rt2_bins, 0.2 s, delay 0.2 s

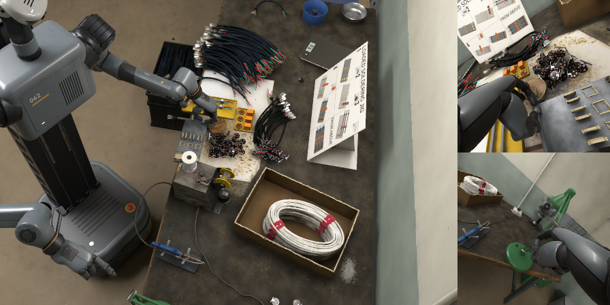R 528 -266 955, 26 5 -96, 94 20 26, 0, tips 35 77 94, 30 110 120, 6 40 64, -13 37 60. L 322 443 775, -5 -18 -98, -75 -65 16, 4, tips 17 -31 108, 25 -56 110, 6 -45 64, -14 -43 57. Base. Camera 1079 -409 2322, -32 44 -84, 76 64 4

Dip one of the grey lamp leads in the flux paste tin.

0 128 128 128 128 128 128 255 128 128 128 128 128 128 128 128 128 128 128 128 130 143 141 130 127 128 255 128 128 128 128 128 128 128 128 128 128 128 128 128 128 128
